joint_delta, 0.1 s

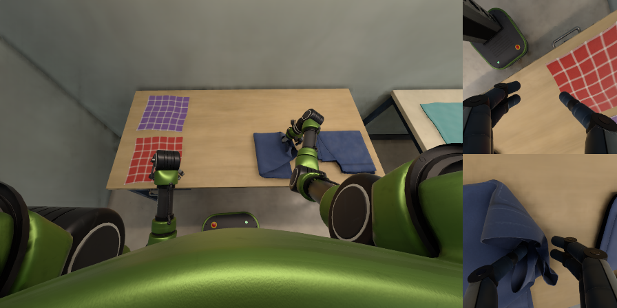R joints 24 21 66 25 -97 67, 546 -407 867, 0 -23 -97, 0 -97 23, 37, tips 0 -29 145, 12 26 147, -12 23 147. L joints -5 -19 129 -32 -85 -129, 375 251 993, 0 0 -100, 65 76 0, 61, tips 0 40 146, 12 -38 147, -12 -38 146. Torso joints 757. Base. Camera 94 -5 1741, 42 -3 -91, -8 -100 0

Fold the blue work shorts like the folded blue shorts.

R508509490474505491526t500488501i500513500m500515500 L500500500500500500499t500500499i500500499m500500500 B500500500
